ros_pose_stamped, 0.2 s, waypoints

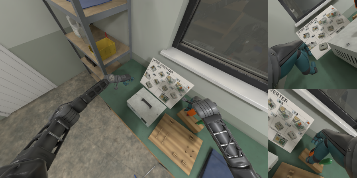R 513 -311 244, 0 2 -100, 83 -56 -2, 62, tips 15 8 124, 21 85 125, 4 86 125, -12 86 122. L 696 144 139, 23 -25 -94, -62 71 -34, 14, tips 17 -26 106, 17 -68 107, 6 -43 74, -10 -40 66. Base. Head 11 59. Camera 227 14 827, 51 10 -86, 20 -98 0
right_pose: {position: {x: 0.5135, y: -0.3115, z: 0.2438}, orientation: {x: -0.884, y: -0.468, z: -0.003, w: 0.011}}
right_gripper: {position: 0.0621}
right_thumb: {thumb_x: 0.0152, thumb_y: 0.0083, thumb_z: 0.1242}
right_index: {index_x: 0.0208, index_y: 0.0851, index_z: 0.1254}
right_middle: {middle_x: 0.0041, middle_y: 0.0857, middle_z: 0.1251}
right_ring: {ring_x: -0.0122, ring_y: 0.0864, ring_z: 0.1218}
left_pose: {position: {x: 0.6955, y: 0.1443, z: 0.1390}, orientation: {x: -0.347, y: 0.922, z: -0.161, w: 0.062}}
left_gripper: {position: 0.0144}
left_thumb: {thumb_x: 0.0171, thumb_y: -0.0261, thumb_z: 0.1061}
left_index: {index_x: 0.0173, index_y: -0.0677, index_z: 0.1073}
left_middle: {middle_x: 0.0062, middle_y: -0.0433, middle_z: 0.0742}
left_ring: {ring_x: -0.0098, ring_y: -0.0401, ring_z: 0.0657}
base: {forward: 0.0000, left: 0.0000, turn_left: 0.000}
head: {pan: 0.199, tilt: 1.028}

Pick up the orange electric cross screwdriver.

right_pose: {position: {x: 0.5041, y: -0.3558, z: 0.2519}, orientation: {x: -0.905, y: -0.425, z: 0.000, w: 0.002}}
right_gripper: {position: 0.0624}
right_thumb: {thumb_x: 0.0154, thumb_y: 0.0080, thumb_z: 0.1242}
right_index: {index_x: 0.0209, index_y: 0.0850, index_z: 0.1254}
right_middle: {middle_x: 0.0040, middle_y: 0.0858, middle_z: 0.1251}
right_ring: {ring_x: -0.0122, ring_y: 0.0862, ring_z: 0.1218}
left_pose: {position: {x: 0.6954, y: 0.1439, z: 0.1388}, orientation: {x: -0.347, y: 0.922, z: -0.161, w: 0.062}}
left_thumb: {thumb_x: 0.0167, thumb_y: -0.0262, thumb_z: 0.1062}
left_index: {index_x: 0.0168, index_y: -0.0682, index_z: 0.1071}
left_middle: {middle_x: 0.0061, middle_y: -0.0434, middle_z: 0.0743}
left_ring: {ring_x: -0.0098, ring_y: -0.0402, ring_z: 0.0653}
base: {forward: 0.0001, left: -0.0001, turn_left: 0.000}
head: {pan: 0.200, tilt: 1.028}
